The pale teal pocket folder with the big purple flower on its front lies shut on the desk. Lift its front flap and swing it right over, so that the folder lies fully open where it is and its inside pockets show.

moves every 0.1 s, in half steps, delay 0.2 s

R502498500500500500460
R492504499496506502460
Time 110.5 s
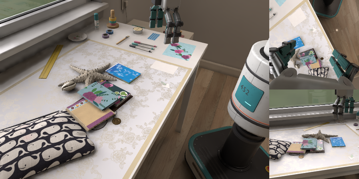C539 R526579425500600500530500405120e629458435

R476516498492518501460
R458530497488526501460
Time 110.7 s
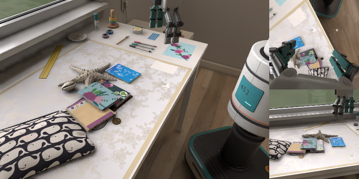C539 R526579425500600500530500404118e629458435

R444540494486530503460
R438544494486532505460
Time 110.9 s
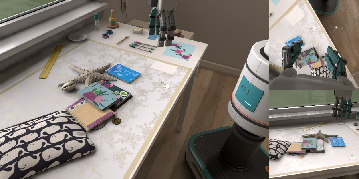C539 R523582424499600496521496402081e626459435

R438546496486532505460
R440548496486532503480
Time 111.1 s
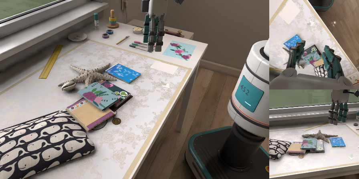C539 R516587423497600491510491401058e618461435

R440548494486532503500
R440548494486532505500
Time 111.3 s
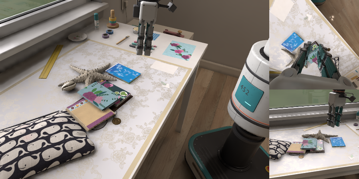C539 R510591423495599487501487401029e611464436

R440550494486532505500
R442552494484532505500
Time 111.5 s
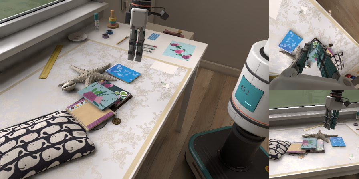C539 R502599422492598481485480403026e603468436

R444554494484532505500
R446554496486530503500
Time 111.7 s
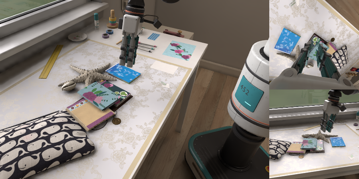C539 R495605421487596477474474407026e596472437

R446554496486530503500
R452552495486532505500
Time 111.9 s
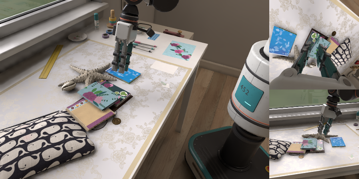C539 R489611421483595473463468413026e590477438

R460544495486532505500
R472532496488526503500
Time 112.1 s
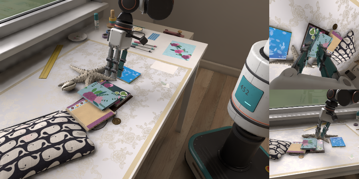C539 R482618420479593470454463419026e583482438

R484520499492518501500
R492508499496510502500
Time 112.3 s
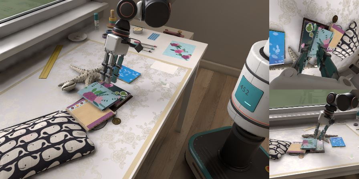C539 R478622420474591468445458427026e579487439

hold
hold
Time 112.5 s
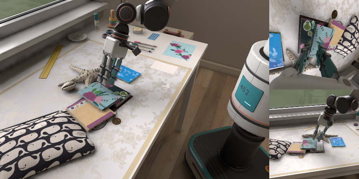C539 R477625420472590467441456432026e577489439

hold
hold
hold
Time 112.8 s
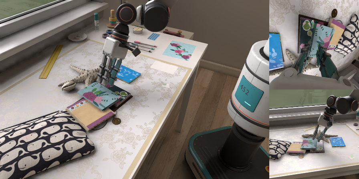C539 R476625419471590467441456432026e576489439

R502496498
hold
R502496500
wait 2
R502512496
R501526492
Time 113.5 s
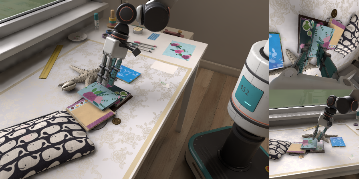C539 R476625419471590467441456432026e576489439

R497520490
R497506492
